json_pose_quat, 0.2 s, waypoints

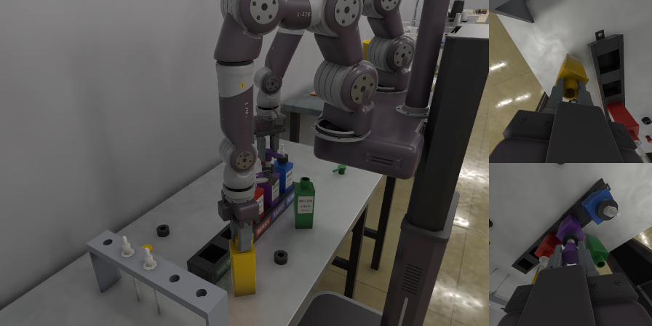R 301 106 216, 0 0 -100, -52 -86 0, 30. L 193 409 153, 0 0 -100, 87 -50 0, 28. Base. Camera -181 928 688, 50 -73 -46, -83 -56 -3
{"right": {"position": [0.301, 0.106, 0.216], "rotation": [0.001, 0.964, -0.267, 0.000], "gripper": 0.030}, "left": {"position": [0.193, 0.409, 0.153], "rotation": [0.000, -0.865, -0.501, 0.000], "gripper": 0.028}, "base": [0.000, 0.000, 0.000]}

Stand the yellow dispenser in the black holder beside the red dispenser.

{"right": {"position": [0.301, 0.106, 0.211], "gripper": 0.021}, "left": {"position": [0.193, 0.410, 0.153], "rotation": [-0.001, -0.866, -0.501, -0.001], "gripper": 0.000}}
